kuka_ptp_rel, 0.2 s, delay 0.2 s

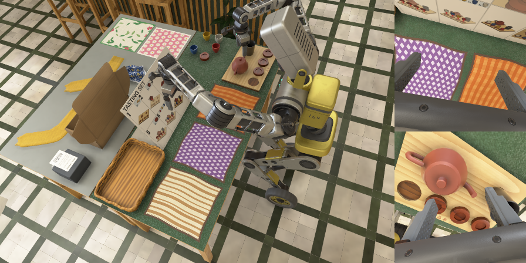R joints 128 53 -109 112 116 -97 15, 372 -230 141, -5 -4 -100, 66 -75 0, 71. L joints 131 29 -122 64 125 -98 27, 520 237 220, 0 0 -100, 0 -100 0, 110. Torso joints 237. Base. Camera 34 868 1186, 29 -44 -85, -91 -40 -10

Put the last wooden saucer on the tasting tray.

R: PTP_REL {A1 -2.84, A2 -3.76, A3 0.23, A4 -9.09, A5 -1.45, A6 1.24, A7 -4.23}
